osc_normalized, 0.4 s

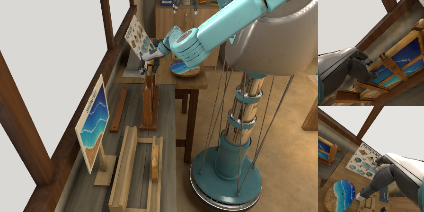R 390 -261 393, 0 0 -100, 100 0 0, 96, tips 15 -12 123, 21 106 124, 4 106 125. L 476 112 206, 8 2 -100, -96 -28 -9, 18, tips 15 -32 124, 21 -64 125, 5 -65 124. Base. Camera 146 1018 761, 23 -75 -62, -96 -29 0

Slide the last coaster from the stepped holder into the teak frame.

[0.000, 0.000, 0.000, 0.000, 0.000, 0.000, -1.00, 0.000, 0.000, 0.000, 0.000, 0.000, 0.000, 0.000, 0.000, 0.000, 0.000, 0.000, 0.000, 0.000, 0.000, 0.000, 0.14, 0.000, 0.046, 0.000, 0.000, -0.043, 0.000, 0.000, -0.043, 0.006, 0.000, 0.000, 0.000]
